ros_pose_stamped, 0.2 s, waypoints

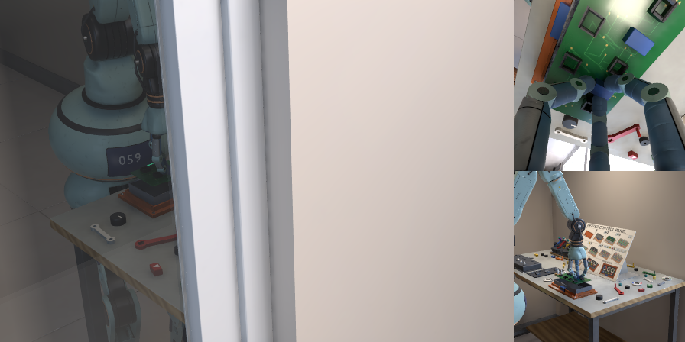R 323 -17 80, 2 0 -100, 98 22 2, 14, tips 0 -14 146, 13 8 146, -13 8 145. Base. Camera 1956 -633 905, -80 41 -44, 47 88 -4
pose: {position: {x: 0.3228, y: -0.0170, z: 0.0799}, orientation: {x: 0.625, y: 0.781, z: 0.007, w: 0.005}}
gripper: {position: 0.0138}
thumb: {thumb_x: 0.0000, thumb_y: -0.0144, thumb_z: 0.1460}
index: {index_x: 0.0127, index_y: 0.0078, index_z: 0.1459}
middle: {middle_x: -0.0133, middle_y: 0.0079, middle_z: 0.1454}
base: {forward: 0.0000, left: 0.0000, turn_left: 0.000}

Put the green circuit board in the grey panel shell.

pose: {position: {x: 0.3205, y: -0.0171, z: 0.0729}, orientation: {x: 0.625, y: 0.780, z: 0.004, w: 0.004}}
gripper: {position: 0.0000}
thumb: {thumb_x: 0.0000, thumb_y: -0.0123, thumb_z: 0.1449}
index: {index_x: 0.0077, index_y: 0.0068, index_z: 0.1429}
middle: {middle_x: -0.0083, middle_y: 0.0069, middle_z: 0.1434}
